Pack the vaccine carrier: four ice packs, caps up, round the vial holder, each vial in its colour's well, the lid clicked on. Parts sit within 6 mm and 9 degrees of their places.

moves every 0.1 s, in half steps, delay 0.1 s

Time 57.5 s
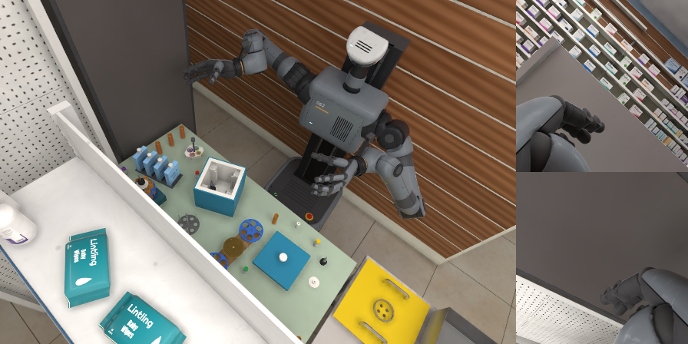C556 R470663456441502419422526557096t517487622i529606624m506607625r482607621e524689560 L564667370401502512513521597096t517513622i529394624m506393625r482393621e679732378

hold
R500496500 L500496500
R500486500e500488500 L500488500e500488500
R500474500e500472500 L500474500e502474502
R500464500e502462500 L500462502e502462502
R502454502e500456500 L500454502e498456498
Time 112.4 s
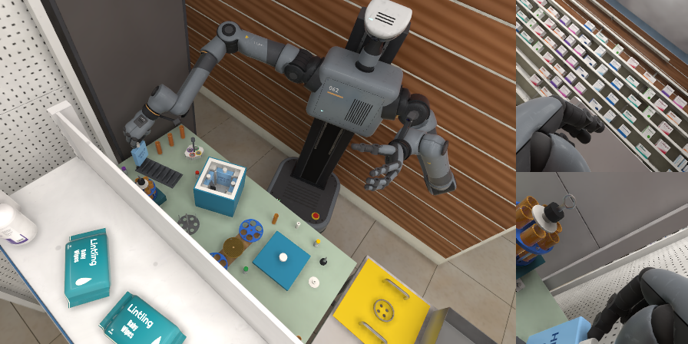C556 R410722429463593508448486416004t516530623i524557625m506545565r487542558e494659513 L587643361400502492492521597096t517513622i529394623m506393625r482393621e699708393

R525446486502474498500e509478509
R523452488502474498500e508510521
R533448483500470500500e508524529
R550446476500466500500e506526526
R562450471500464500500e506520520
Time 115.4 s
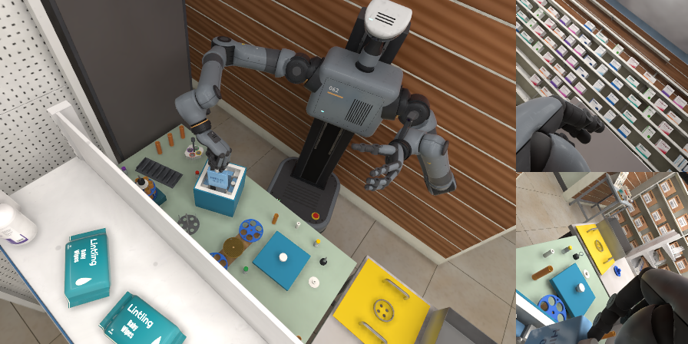C556 R491699386495593463589487456004t517530624i524557625m506545564r486543557e489664498 L587643361400502492492521597096t517513622i529394623m506393625r482393621e699708393

hold
R500498500
hold
R498502496
R495512488500502500500
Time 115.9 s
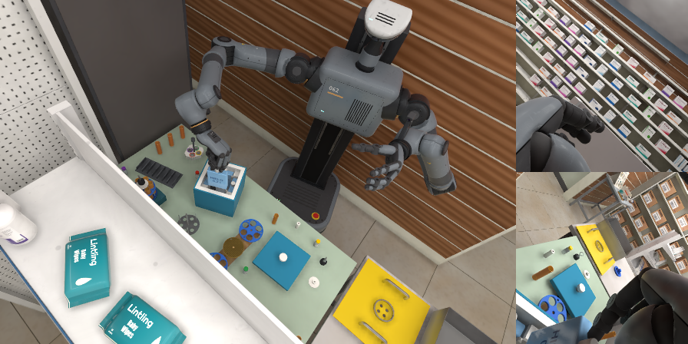C556 R491699386495593463589487456004t517530624i524557625m506545564r486543557e489664497 L587643361400502492492521597096t517513622i529394623m506393625r482393621e699708393

R493522485
R495528488e499512490
R498526494t501508497i500493498e500506496 Le500500500
R500526498
R500518500
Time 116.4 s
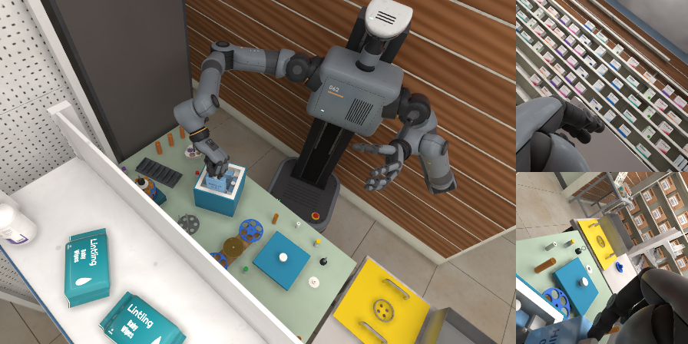C556 R490706383495593463588487455004t517530623i524557625m506545564r486543557e489668495 L587643361400502492492521598096t517513622i529394623m506393625r482393621e699708393

hold
R500500502
hold
hold
hold
R502526500500500502500
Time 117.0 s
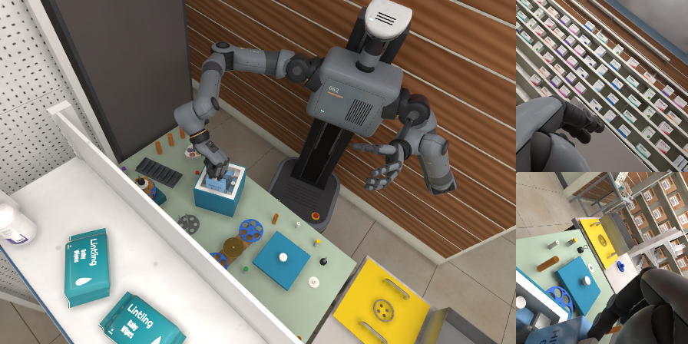C556 R490707383495593463588487455004t517530623i524557625m506545564r486543557e489668495 L587643361400502492492521597096t517513622i529394623m506393625r482393621e699708393

R504552502500500504500
R504568502500500504500
R502568502500500504500
R502562502
R502548502e502514500
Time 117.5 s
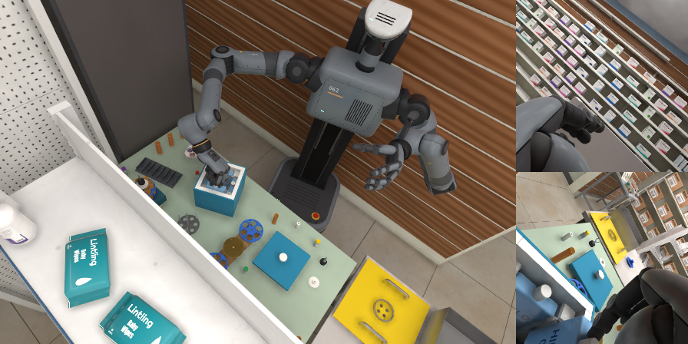C556 R491721383492593463589489455004t517530623i524557625m506545564r486543557e489673496 L587643361400502492492521598096t517513622i529394623m506393625r482393621e699708393

R502536502e502510502
R502538502500500500500t501506499i499491497e502512500
R500536498
hold
R500534494
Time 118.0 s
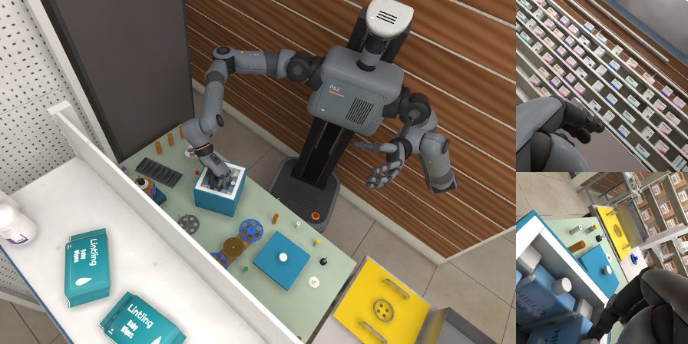C556 R491726384489592461588491454003t513532622i524557625m506545564r486543557e490674497 L588642362400502492492521597096t517513622i529394623m506393625r482393621e699708393

hold
R496504494500500500500 B500500500
hold
L498500494
hold
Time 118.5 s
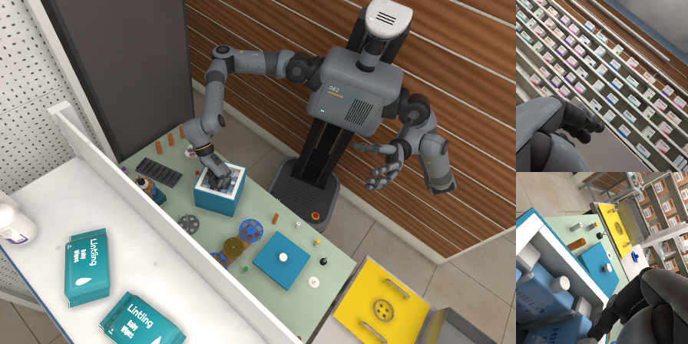C556 R491725384488591461588492454003t515532623i524557625m506545564r486543557e490673497 L587643361400502492492521598096t517513622i529394623m506393625r482393621e699708393

hold
R498502498500500500500t501506499i499492497
hold
L498502498
hold
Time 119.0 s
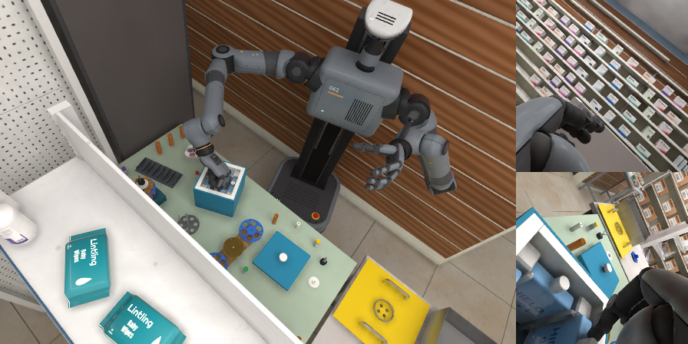C556 R491725384488591461588492454003t515532623i524557625m506545564r486543557e490673498 L588642361400502492492521597096t517513622i529394623m506393625r482393621e699708393

hold
R500500500500500500500
hold
hold
hold
R498500498t501503499i500495498
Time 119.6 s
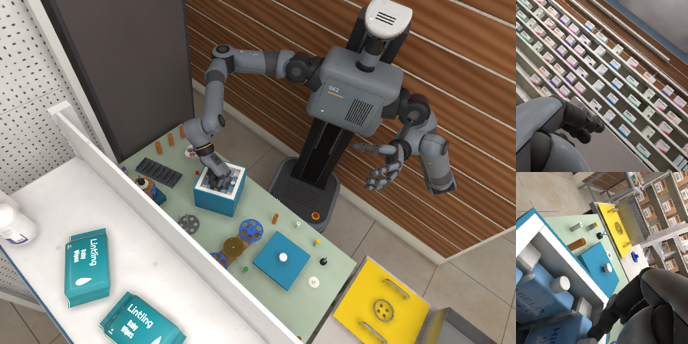C556 R491725384487591461588492454003t514532623i524557625m506545564r486543557e490673498 L587643361400502492492521598096t517513622i529394623m506393625r482393621e699708393

Rt500501500i500499500
Rt500499500i500501500
Rt500498500i500501500
R500502500t500497500i500501499
Rt500496500i500504500m500500501
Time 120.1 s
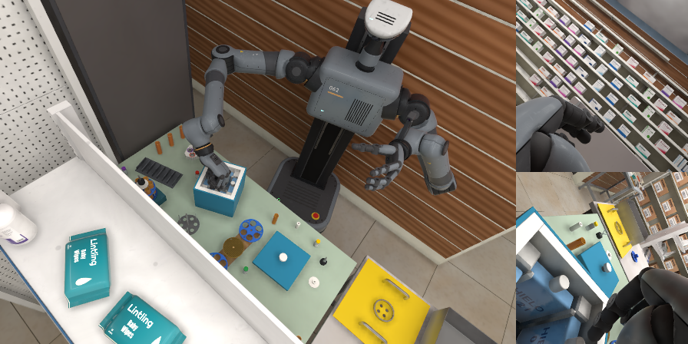C556 R491725384487591461588492454004t514531623i524558625m506545564r486543557e490673498 L587643361400502492492521598096t517513622i529394623m506393625r482393621e699708393

Rt501491501i501509500m500499504r500499503
Rt502491501m500500506r500499505
Rt503491501m500500506r500499505
Rt502497501m500500506r500499506
Rt501502500m500499505r500499505
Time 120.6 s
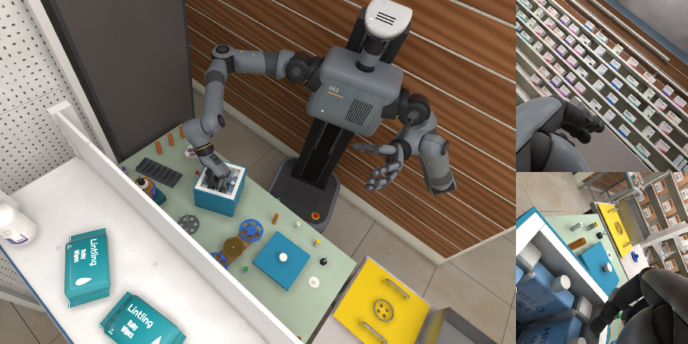C556 R491725384488591461588492454019t517520624i525567625m506544571r487541562e490673498 L587643361400502492492521598096t517513622i529394623m506393625r482393621e699708393

Rt500505500r500499504
Rm500500502
hold
hold
R500494498505498492500t500497500i501503500
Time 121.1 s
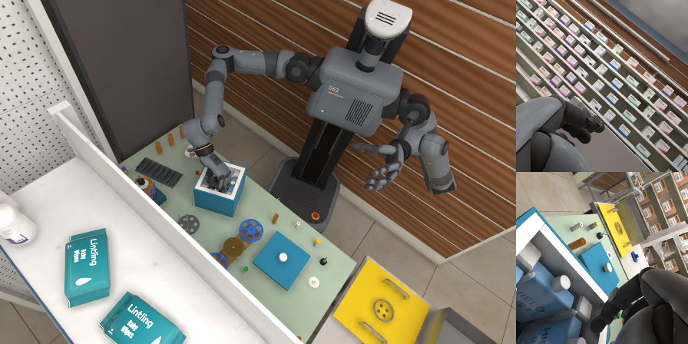C556 R491725384488591461588492454014t517525624i525567625m506544574r487540566e490673498 L587643361400502492492521598096t517513622i529394623m506393625r482393621e699708393

R500484498t500493500i501507500
R500462498506508496500
R506446498510520495500
R525454490512528495500
R549476480513532493500
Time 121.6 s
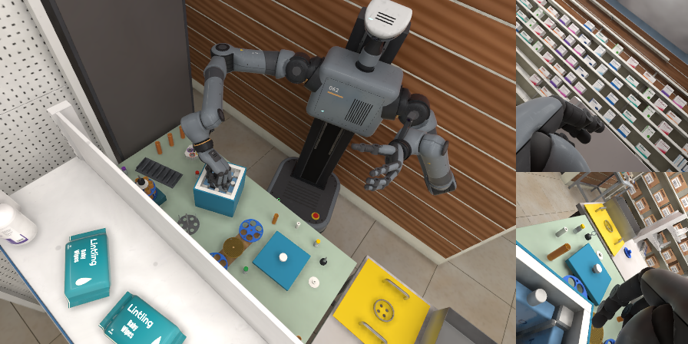C556 R492717383490594468583490445024t517519624i526574625m506544575r487540566e489671497 L587643361400502492492521598096t517513622i529394623m506393625r482393621e699708393

R572500470513532493500
R587516465513532493500
R595524464511534491500
R598528466509534489500
R598530466509534489500
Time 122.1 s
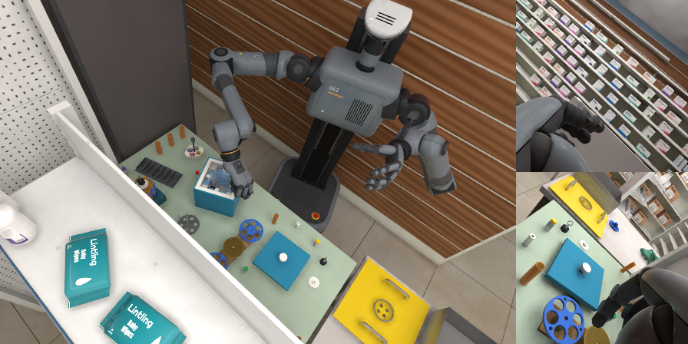C556 R514719376489598484562494422024t517519624i526574625m506544575r487540566e488671490 L587643361400502492492521598096t517513622i529394623m506393625r482393621e699708393

R596532466509534489500
R593532464509534487500
R593532464507534487500
R594532466507536487500
R594532466507536487500
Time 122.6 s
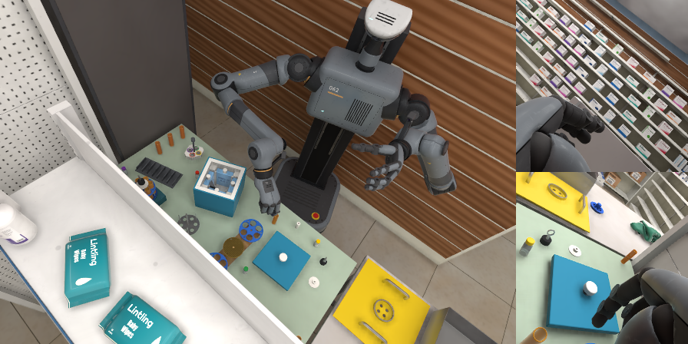C556 R543729366498600497531497405024t517519624i526574625m506544575r487540566e494690471 L587643361400502492492521598096t517513622i529394623m506393625r482393621e699708393

R594530466505534486500
R594532466503534486500
R596532466503534486500e557550439
R596532466503534486500e562544441
R594532468501534486500
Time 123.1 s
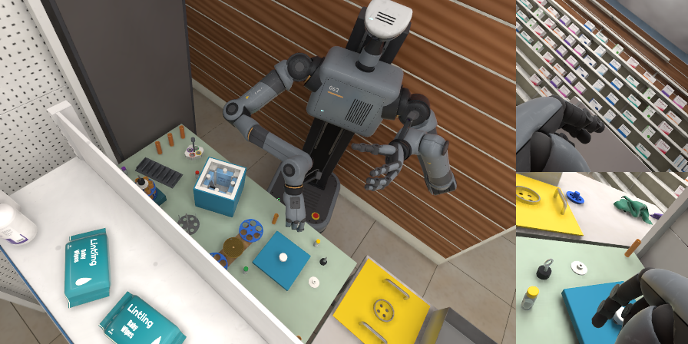C556 R569737357511599500499500400024t517519624i526574625m506544575r487540566e509705453 L587643361400502492492521598096t517513622i529394623m506393625r482393621e699708393

R590532469501534486500
R576526474501534486500
R559522481499532486500
R533526489497524490500
R512530497498516494500
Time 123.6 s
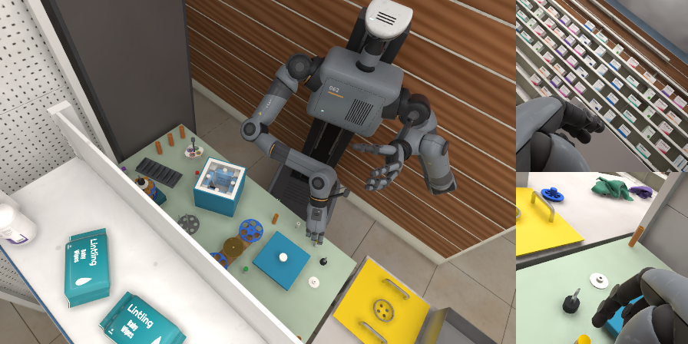C556 R588745351523597496470503405024t517519624i526574625m506544575r487540566e526715445 L587643361400502492492521598096t517513622i529394623m506393625r482393621e699708393

R500520502
hold
R500500500
hold
R500500498
R497502486498502502500
R494506476496502506500
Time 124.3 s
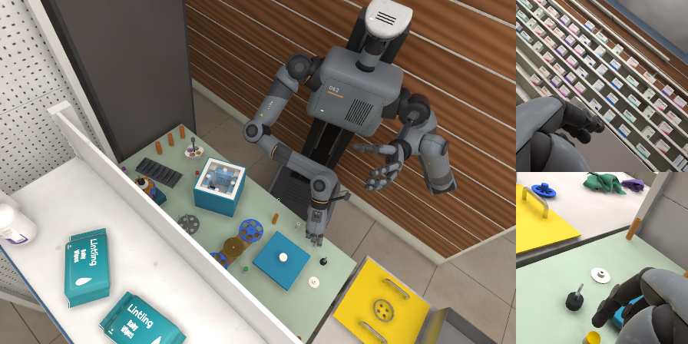C556 R588748351524597494467503406024t517519624i526574625m506544575r487540566e526716446 L587643361400502492492521598096t517513622i529394623m506393625r482393621e699708393

R494516480
R497522492498502502500
Re498500500
R500504500
hold
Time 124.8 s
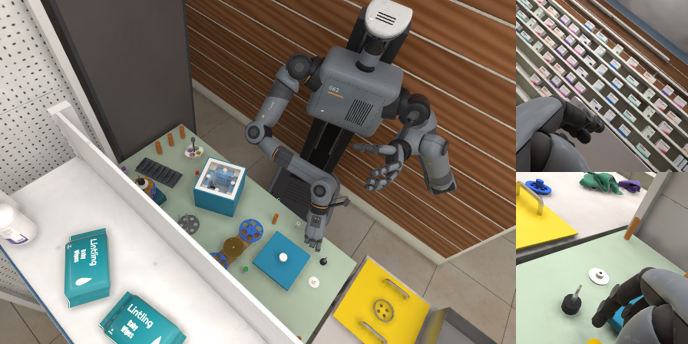C556 R587751347521598492465500406024t517519624i526574625m506544575r487540566e528716444 L587643361400502492492521598096t517513622i529394623m506393625r482393621e699708393

hold
Rt500505500i500496500
Rt500507500i500494500
hold
Rt500505500i500494500
